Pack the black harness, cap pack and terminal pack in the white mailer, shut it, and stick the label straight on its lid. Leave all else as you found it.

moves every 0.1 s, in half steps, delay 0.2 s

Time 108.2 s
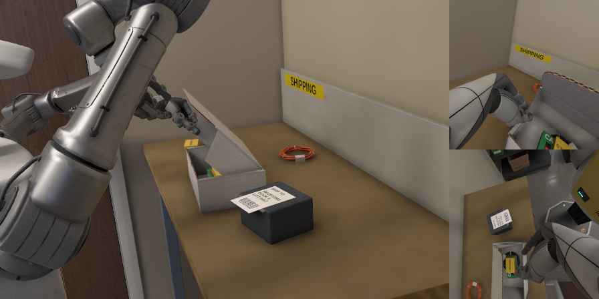C519 R461559515561555558495575434015t515528634i516573636m507547580r489544571e478498439 L472590571567567468456500410000t516463636i518443636m507453574r489456566e347576591

R503490536525524516500e513518515
R504492539525524516500
R506494541525524516500
R508494541524524518500
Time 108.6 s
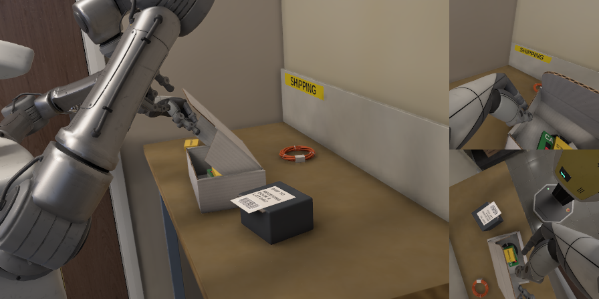C519 R461556523565553555472583453015t515528634i516573636m507547580r489544571e480501442 L472590571567567468456500410000t516463636i518443636m507453574r489456566e347576591

R508496541524524518500
R508496541523524516500
R506496537521522514500
R505496529517516512500
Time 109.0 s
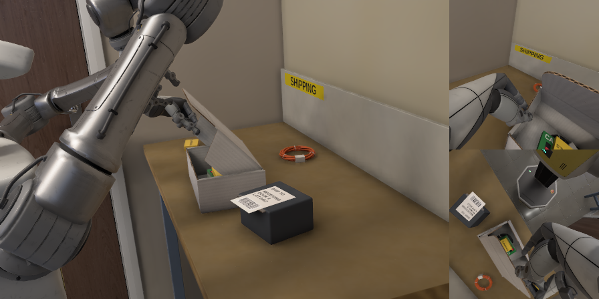C519 R463555531567553552455585471015t515528634i516573636m507547580r489544571e481503444 L472590571567567468456500410000t516463636i518443636m507453574r489456566e347576591

R504498517511510507500
hold
hold
hold
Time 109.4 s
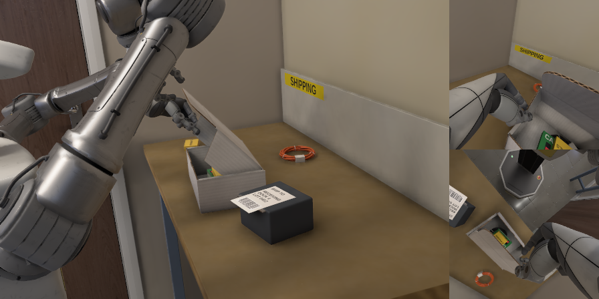C519 R464555538570553549446583488015t515528634i516573636m507547580r489544571e482505447 L472590571567567468456500410000t516463636i518443636m507453574r489456566e347576591

hold
hold
R500500496
hold
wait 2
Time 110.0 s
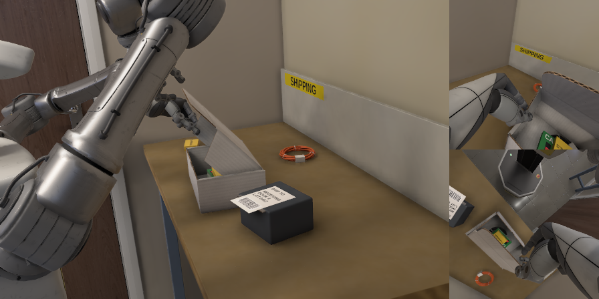C519 R464555538570553549446583488015t515528634i516573636m507547580r489544571e482505446 L472590571567567468456500410000t516463636i518443636m507453574r489456566e347576591

R508508499502502502500t500503500i500495500
R516520500500506504500t501505500i501493500
R520524502500504504500i501493500
R520524502t501504500i501493500
R520522500t501504500i501493500
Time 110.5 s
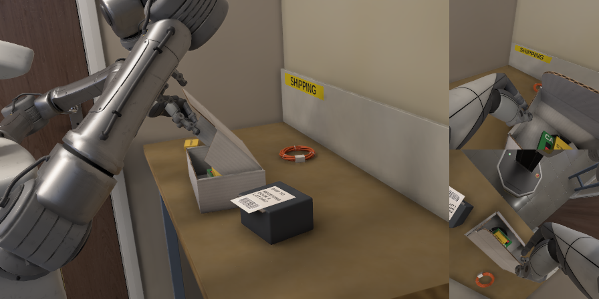C519 R466557538570553548444582489011t515531634i516569636m507547580r489544571e483506447 L472590571567567468456500410000t516463636i518443636m507453574r489456566e347576591

R518518500t501504500i501493499
R510510499t501504500i501493499
Rt500504500i500494499
Rt501504500i500496500
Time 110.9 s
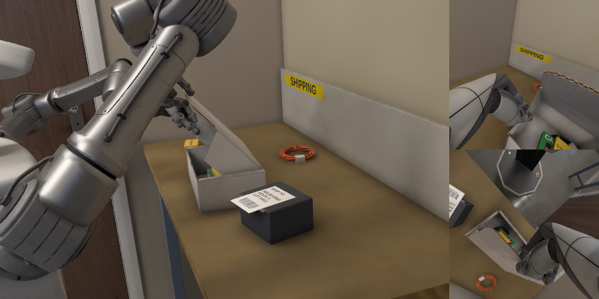C519 R470562539569554547443582490000t516537634i518559636m507547580r489544571e486509447 L472590571567567468456500410000t516463636i518443636m507453574r489456566e347576591

Rt501504500i500501500
Rt500504499i501496499
Rt501512496i502487495m500500497r500500498
Rt502519492i504479490r500500497
